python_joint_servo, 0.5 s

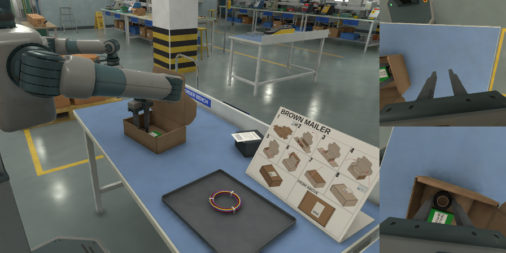R joints 74 5 -96 85 -106 81 -20, 566 78 24, 0 0 -100, 98 20 0, 56. L joints 73 55 -76 108 80 -92 53, 571 330 142, 0 -1 -100, -3 100 -1, 40. Torso joints 753. Base. Camera -145 -1063 684, 61 67 -43, 74 -67 1
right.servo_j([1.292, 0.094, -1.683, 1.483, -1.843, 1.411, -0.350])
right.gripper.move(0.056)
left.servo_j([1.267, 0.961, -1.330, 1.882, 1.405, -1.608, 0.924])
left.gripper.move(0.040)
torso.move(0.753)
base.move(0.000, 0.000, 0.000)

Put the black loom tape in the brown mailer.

right.servo_j([1.285, 0.094, -1.687, 1.476, -1.847, 1.406, -0.355])
right.gripper.move(0.068)
